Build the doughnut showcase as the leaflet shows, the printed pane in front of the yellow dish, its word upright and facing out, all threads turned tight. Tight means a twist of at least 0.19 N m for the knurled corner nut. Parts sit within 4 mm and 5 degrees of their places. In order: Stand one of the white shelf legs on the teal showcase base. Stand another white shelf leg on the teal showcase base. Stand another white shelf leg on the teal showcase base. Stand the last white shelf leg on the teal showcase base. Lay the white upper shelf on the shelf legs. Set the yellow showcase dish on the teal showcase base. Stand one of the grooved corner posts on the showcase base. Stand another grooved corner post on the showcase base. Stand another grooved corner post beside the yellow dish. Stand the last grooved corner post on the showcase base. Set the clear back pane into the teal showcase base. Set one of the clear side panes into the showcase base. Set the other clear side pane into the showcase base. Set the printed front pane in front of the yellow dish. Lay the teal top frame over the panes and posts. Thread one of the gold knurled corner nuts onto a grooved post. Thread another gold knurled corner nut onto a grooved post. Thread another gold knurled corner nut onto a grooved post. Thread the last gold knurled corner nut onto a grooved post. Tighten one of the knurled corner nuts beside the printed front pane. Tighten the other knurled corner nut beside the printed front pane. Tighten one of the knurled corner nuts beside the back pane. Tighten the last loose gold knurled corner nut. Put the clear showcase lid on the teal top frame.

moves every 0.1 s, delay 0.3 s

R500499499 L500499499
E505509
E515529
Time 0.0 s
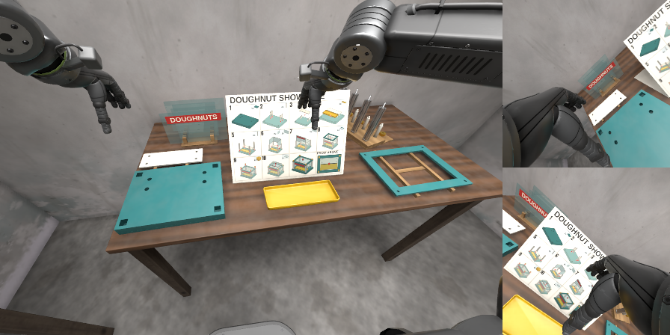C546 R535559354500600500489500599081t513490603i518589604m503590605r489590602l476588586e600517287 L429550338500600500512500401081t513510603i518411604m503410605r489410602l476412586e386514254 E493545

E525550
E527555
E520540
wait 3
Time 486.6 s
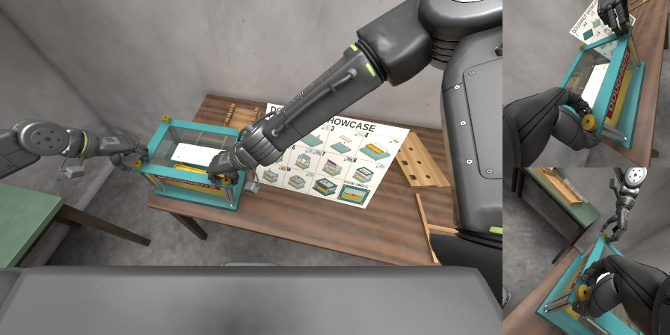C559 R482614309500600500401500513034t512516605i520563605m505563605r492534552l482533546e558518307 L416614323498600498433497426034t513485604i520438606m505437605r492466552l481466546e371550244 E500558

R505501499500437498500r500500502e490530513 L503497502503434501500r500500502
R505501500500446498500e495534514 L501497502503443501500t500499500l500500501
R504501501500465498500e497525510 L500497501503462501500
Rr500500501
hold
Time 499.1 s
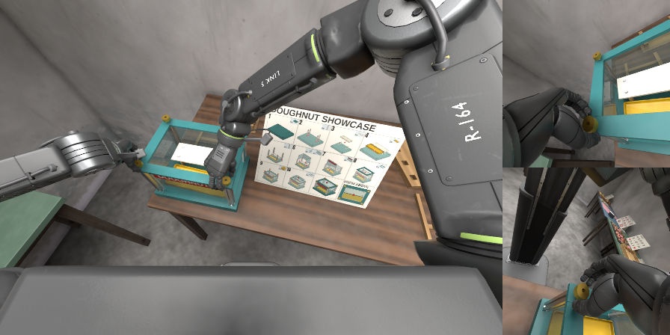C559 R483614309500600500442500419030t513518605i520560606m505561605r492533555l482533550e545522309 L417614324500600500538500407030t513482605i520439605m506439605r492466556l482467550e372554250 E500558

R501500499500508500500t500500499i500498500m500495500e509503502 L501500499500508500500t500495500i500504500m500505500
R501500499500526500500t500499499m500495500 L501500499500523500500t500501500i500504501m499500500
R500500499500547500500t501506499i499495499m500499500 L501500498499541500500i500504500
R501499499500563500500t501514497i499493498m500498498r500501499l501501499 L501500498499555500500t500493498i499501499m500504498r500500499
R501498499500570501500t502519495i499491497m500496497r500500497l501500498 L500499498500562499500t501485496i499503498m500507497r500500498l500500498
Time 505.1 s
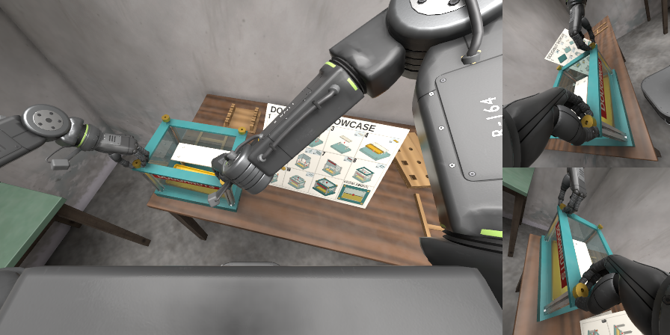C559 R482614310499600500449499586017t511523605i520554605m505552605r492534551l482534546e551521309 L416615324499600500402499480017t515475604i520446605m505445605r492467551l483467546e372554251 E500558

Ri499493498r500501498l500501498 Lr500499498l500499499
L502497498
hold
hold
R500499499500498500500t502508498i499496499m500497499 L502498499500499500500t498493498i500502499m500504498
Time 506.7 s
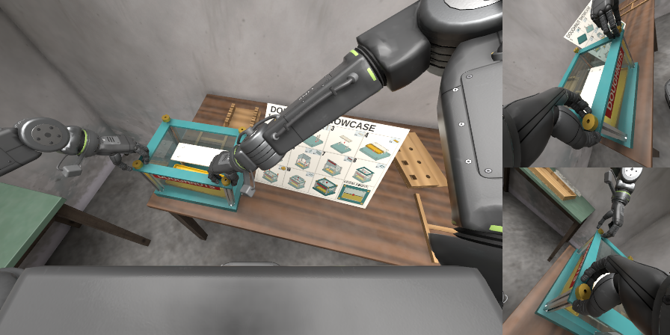C559 R482614309501600501402500522034t512516605i520562605m505562605r492534550l482534545e559520308 L416615324498600498426497432034t514484605i520437606m505437606r492467551l482467546e371551245 E500558

R504500499499437499500e483522509 L503497501503434501500r500500502l500500501
R505501500500440498500r500500501e493534515 L502497502503436501500l500500501
R505501501501456498500l500500501e497530513 L501497502503452501500l501500502
R504501502501475498500l500500501e499520508 L500498501502472501500
R502500500 L500498499
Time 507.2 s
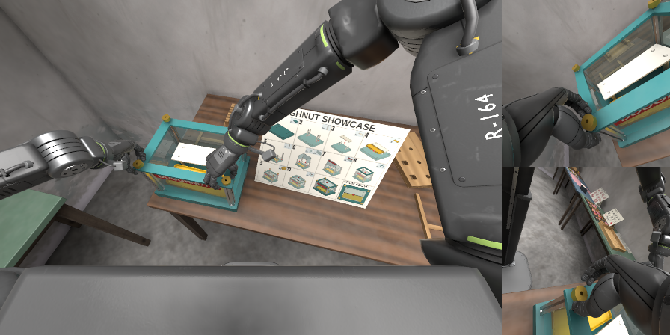C559 R482614309498600500421498439035t512515605i520563605m505563605r492534555l483533549e546514306 L417615323500600498507498400035t513484605i520438606m505437606r492466554l482467548e371551243 E500558

Ll500500501
hold
R501499499
Rt500506500i500496500m501495500 L501500500500501501500t500494500i500506500m500506500
R502499499500502500500 L501500500500503501500
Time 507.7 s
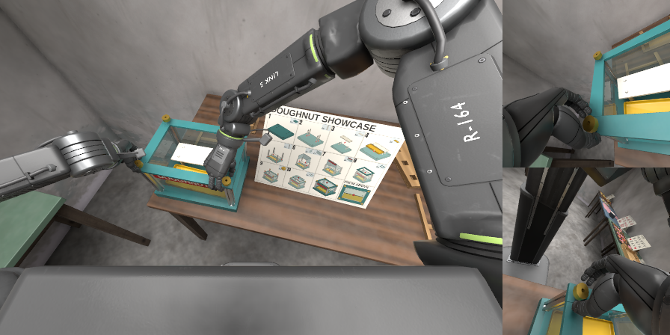C559 R482614309500600500443500418035t512515605i520563605m505563605r492534555l482533550e545521309 L417614323500600500539500408035t513484605i520438606m505437606r492467555l482467550e372554250 E500558

R502499499500504500500t500506500i500496500m500495500e506503502 L501500499500504500500t500494500i500506500m500506500
R501499498500505500500t500505500i500496500m500495500e508503502 L501499499500504500500t499494500i500507500m500506500
R501499499500505500500t500505500i500496500m500495500e509506503 L501499498500504500500i500506500m500506500
R501500499500504500500t500505500i500496500m500495500e508504502 L501499499500505500500t499500499i500503499m500506499
R501500499500514500500t500500499i500495500m500499499e512501501 L501500499500513500500t500493498i499503499m500502499
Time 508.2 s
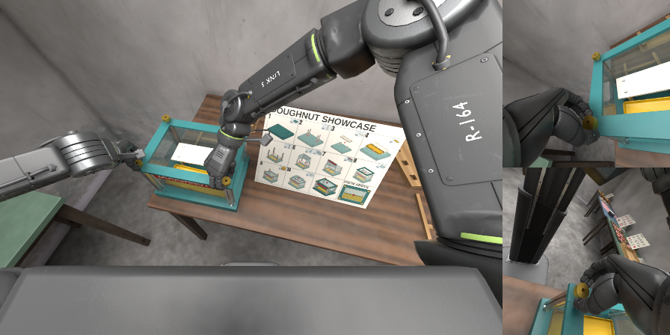C559 R483614309500600500441500420025t512521605i520559605m505558605r492534555l482533550e546521308 L417614324500600500536500407023t513479605i520444606m505443606r492467555l482467550e372554250 E500558

R501500498500534501500t501505499i500499500m500498499 L501500499500531500500t501486496i499505498m500504498r499499498l500500498
R501500498500554501500t501512497i500498499m500496498r499500499l500500499 L501500498500548500500t501483495i499506498m500504497r500500497
R501499498500567501500t502518495i499496498m499493497r500500497l500500498 L501499498500559500500t501483495i499507498m500506497
R501499499500571500500t503518495i499494498m499492497 L500499498501562499500i499508497r500500498l501500498
R501499500500572500500l501500498 L500498500501562499500r500500498
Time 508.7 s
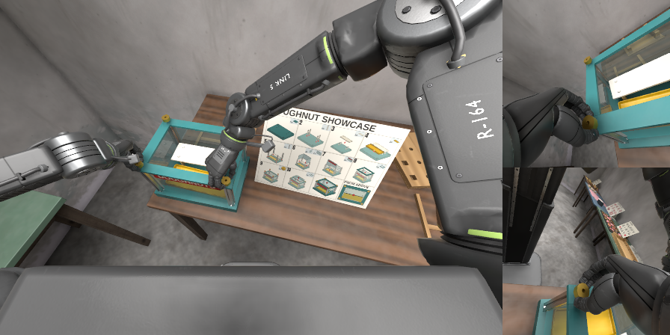C559 R482614309500600500423500436021t512522605i520555606m506555605r492534555l482533550e550522309 L417615324500600499516499401019t513478605i520446606m505446606r492466554l482467549e372553247 E500558

R501499501500571501500r500500498l501501498e487484492 L499498501501561498500i499508498r500500498l501500498
R501499501500572501500r500500498e493502501 L500498502501562498500
R502499500500572500500r500500498l500500498e501525512 L501498501501563498500r500500498l500500498
R503500499500573499500e503549521 L502498501501565498500
R504500498500564498500r500500498l500500498e501559522 L502498500500565499500
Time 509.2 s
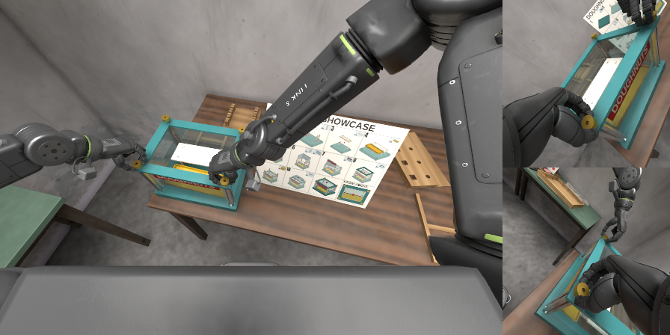C559 R482614310499600500404499529018t512524605i520555605m505554605r492534552l483533547e551512305 L416615323498600498435498424018t513477604i520447605m505445605r492466551l483467546e371550242 E500558

R504500497500543498500e499546516 L502498500500565499500r499499498l500499498e513517548
L502498499500557499500
Rt503516495r499501498l500501499 L502498498499539500500
R501499498t502511497i499495499m501495499
hold
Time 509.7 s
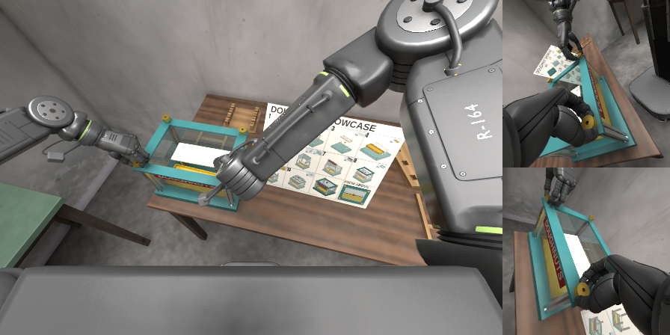C559 R483614309500600500459500591018t512524605i520555605m505554605r492534549l483533544e552527311 L417614324500600500400500503018t513477604i520447606m505445605r492466548l482466544e374556255 E500558

Rr500501499l500501499 L501498498500502501500t501486496i499507498r500499499l500499500
Lt501489497i499505498m500505498
L501498499
Lr500499500
hold
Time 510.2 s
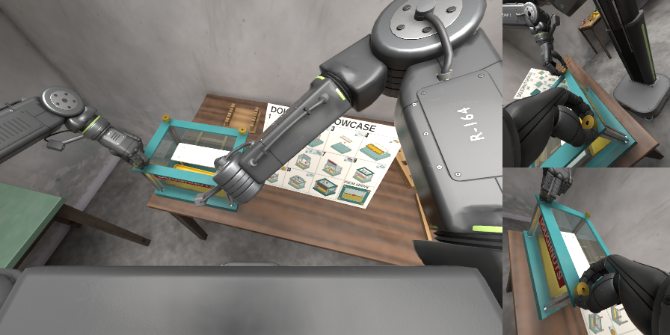C559 R483614309500600500462500593019t513524605i520556605m505555606r492535547l482535543e551529311 L417614323500600500404500528019t513477604i520447606m505445605r491465547l482465543e376558263 E500558

hold
L501497498
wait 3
R501499499500499500500t501507498i499497499m500497499r500501500 L502498498500498500500t500493499i499504499m500503499
R501499499500494500500t500501500i500499500m500499500r500501500 L501498498500493500500t500499500i500501500m500501500
R501500499500478500500t500499500i500501500m500501500r500499500e526513502 L501498498500476500500t500501500i500499500m500499500
R501500499500460500500t500499500i500502500m500502500r500499500 L501498499500458500500t500501500i500498500m500498500
R502500499500446500500t500499500i500503500m500503500 L501499499500444500500t500502500i500497500m500498500
R502499499500440501500t500498500i500503500m500503500 L501499499501437500500t500503500i500497500m500497500
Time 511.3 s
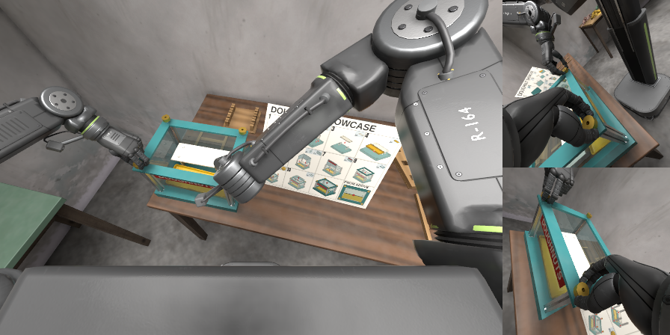C559 R483614309500600500459500591020t513523605i520556605m505555606r492536547l482535543e552529311 L417614323500600500403500523020t513478605i520446605m505445606r492464547l482465543e376558262 E500558

R501499499500438501500t500492500i500507500m500506500r500500502l500499502e507464489 L501499498501435500500t500506500i500493500m500494500r500500501l500500501
R500499499500438501500i500504500r500499503 L501499498501434500500t500504500r500501503l501502503
R500498500500438501500t500496500r500499506l500498505 L501498498501435499500r500503504l500502504
R501497501500440501500l500500503e437452479 L502498498502437499500r500501505l500501502
R502496501500440501500l500500502e446474485 L503498499502437499500l500500501
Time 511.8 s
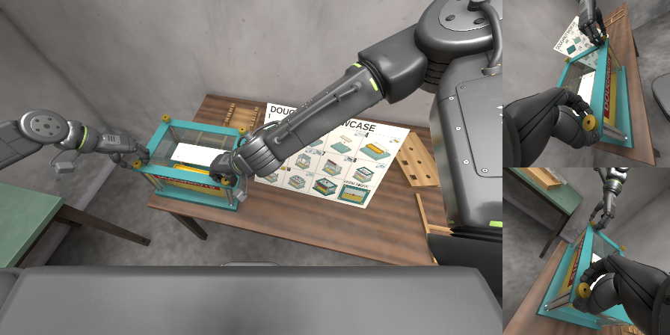C559 R482614309501600500408501538031t513518605i520562605m505561606r492535548l482534544e563527310 L416614324498600499415498447030t513482605i520440605m505439606r492464548l482465544e371553248 E500558

R503497500499439500500r500500502l500500501e465500497 L503498500503436500500r500499503l500500501
R505499499499438499500r500500502l500500501e481519507 L503497501503434500500r500500502
R506501500500440498500l500500501e491531514 L502497502503436501500r500500502l500500501
R505502501501455498500l501499502e495528512 L501497502503452501500l500500501
Re497519508 L501497501502472501500r500500501l500500501
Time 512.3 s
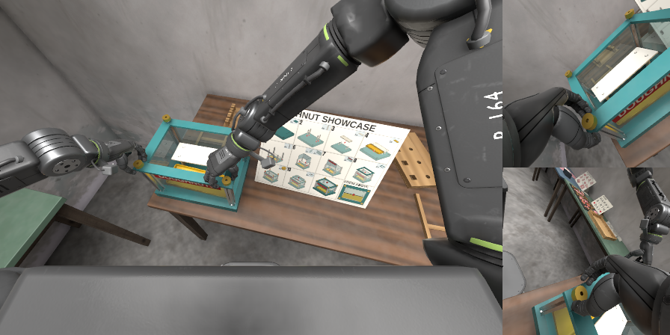C559 R482614309498600500411498454035t513515605i520563605m505563606r492534554l482533547e546512304 L417615323500600497488497401034t513484605i520437605m506437606r492466554l482467547e371550242 E500558

Rl500500501 L500498499l500500501
R501499498l500500501 Ll501500501
Ll501500502
R501499499500500500500 Ll501500501
hold
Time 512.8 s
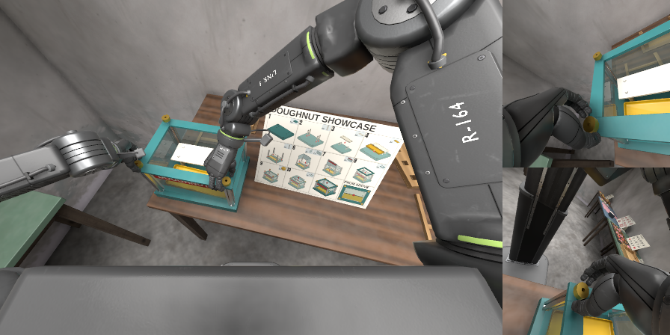C559 R483614309500600500442500418035t513516605i520563605m505563606r492534555l482533549e543520307 L417614323500600500539500408034t513484605i520437605m506437606r492466555l482467549e372554249 E500558

hold
hold
hold
L501500498
hold
hold
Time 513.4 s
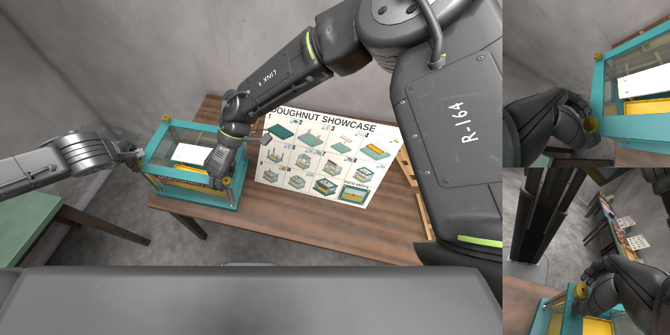C559 R483614309500600500442500418035t513516605i520563605m505563606r492534555l482533550e543520308 L417614323500600500539500408034t513484605i520437605m506437606r492466555l482467550e372554250 E500558

L501500499
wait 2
R502500499500501500500t500507500i500495500m500494500 L501500499500501500500t500494500i500505500m500506500
R502500499500502500500e504504502 L501500500500502500500
R502500499500503500500t500507500i500494500m500494500e506505503 L501500500500503500500i500505500m500506500
R501500499500503500500t500506500i500494500m500494500e506505503 Lt500495500i500506500m500506500
Rt500506499i500494500m500494499e503502501 L501499499500503500500t499495500i500505500m500506500
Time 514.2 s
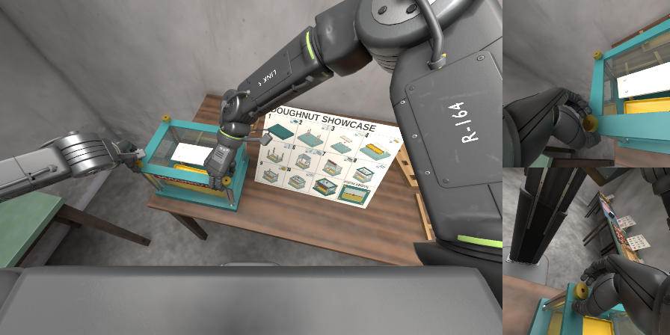C559 R483614309500600500442500418033t513517605i520562605m505562606r492534555l482533550e543520308 L417614323500600500539500408032t513483605i520438605m505438606r492466555l482467550e372554250 E500558

R501500498500502500500t500501499i500496500m500493499 Lt499500500i500506500m500506500
R501500498500502500500t501512497i499495499m500495498l500500499 L501499499501502500500t500494498i499503499m500503498
R501500499500503500500t502523492i498492497m499492496r500500498l500500498 L501500499501502500500t502483494i499507497m499507496r500500498l500500498
Rt504531487i498488495m499489494l501500498 L501500499500503500500t503472490i498510496m499510495
R501499499500503500500t504529488r500500497l501500498 Lt503473489i498512496m499511495r500500497l500500498
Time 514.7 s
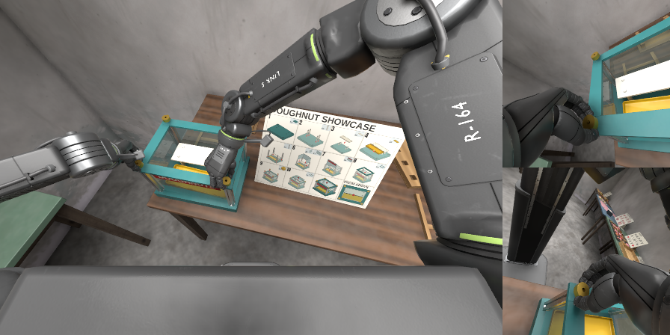C559 R483614309500600500440500420020t512522605i521555606m505554606r492534555l482533550e545521308 L417614323500600499535499407020t513478605i520445606m506446606r492466555l482467550e372554249 E500558

Ri498486495m500487494l501500498 L501499499500502500500i498513496m500512495l500500498
R501499498500504500500r500500498 L501499499500503500500t503475490r500500498
R501499499500510500500r500500498l500500498 L501499499500510500500i498514495r500500498l501500498
R501499499500518500500 L501499498500518500500r500500498
R501499499500524500500t505527489r500500498l500500498 L501499498500524500500
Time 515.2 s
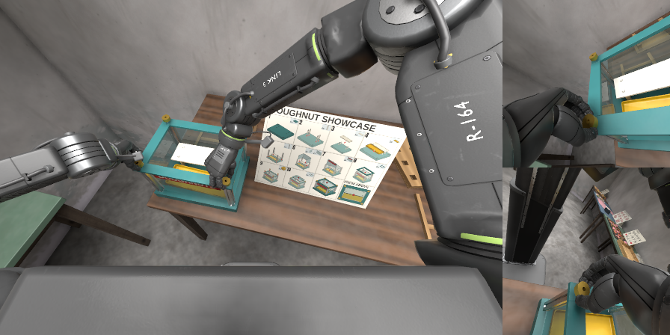C559 R483614309500600500437500423016t512525604i521555605m505554605r492534552l483533547e545520308 L417615323500600500533500405017t513475604i520445605m505447605r492466553l482467547e372554248 E500558

R501499498500527500500 L501499499501527500500t502475490r500500498l500500498
R501499499500528500500i497486495r500500498l500501498 L501499499501528500500
R501499499500528500500 L501499499500529500500
R501499499500531500500 L501499499500532500500r500499498l500499499
R501499499501535501500t505527489r499501499l500501499 L501499498500537500500
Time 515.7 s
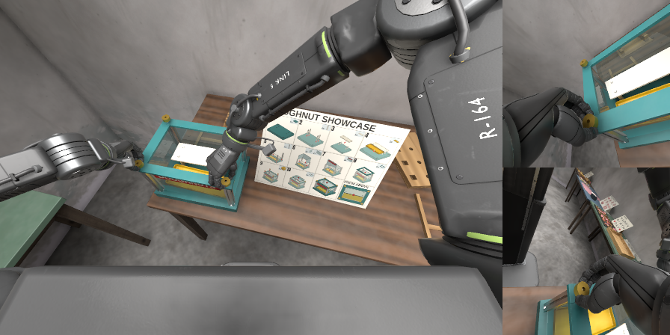C559 R483614309500600500420500440017t512525604i521554605m506554605r492533550l482533545e548518307 L417615323500600500509500400017t514475604i520445605m506447605r492466550l483467545e371551244 E500558

R501499499501538501500 L501499499500540500500
R501499499500540500500 L501499499501542500500
R501499499500540500500 L501499500501543499500
R501499499500540500500m499488495r500501499l500501500 L502499500501543499500r499499499l500499499
R501499499500539500500e504505503 L502498500500543499500
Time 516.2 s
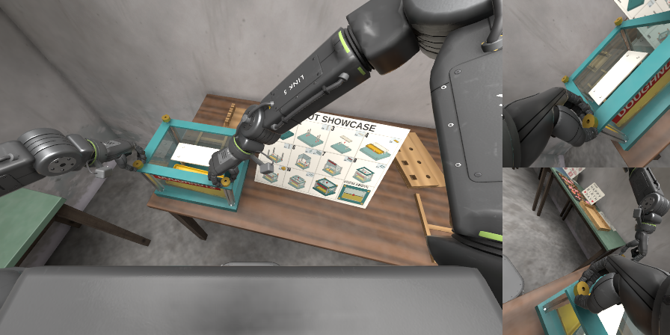C559 R483614309500600500402500481017t513525605i521554605m506553605r492534548l482534543e552514306 L417615323499600499463499407017t513476604i520446605m506447605r492465548l482466543e371549241 E500558

R501499499500539500500e511517508 L502498499500543500500
R501499499500540500500e515528512 L502499499500544500500
R501499499500540500500e516539515 L502499499500544500500e505511528
R501499498500540500500e511544515 L502499499500543500500
R501499498500539500500 L501498499500543500500
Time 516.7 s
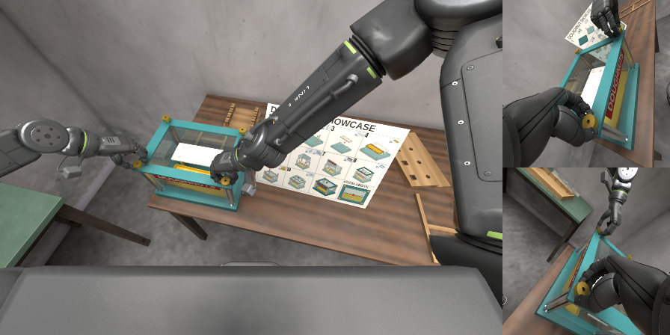C559 R483614310500600500407500537017t513524605i521554605m506553605r491535547l482535543e554515306 L417615324500600499417499444017t513476604i520446605m506447605r491465547l482465542e371552246 E500558

R501499498500540500500 L501499498500543500500
R500499498501537500500 L501498498500541500500
R500499498501527500500 L501498498500530500500
R500499498501515500500
hold
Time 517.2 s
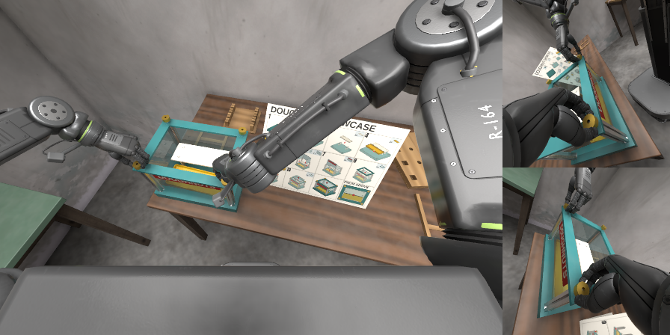C559 R483614309500600499442501581017t513525605i521554605m506553605r491535547l482535543e557529311 L417615323500600500400500502017t513476604i520446605m506447605r491465547l482465542e374556257 E500558

hold
hold
L501499499
hold
R500499499500499500500t502515496i498493498m499494498 L501498499500499501500t501487496i499507498m500506498
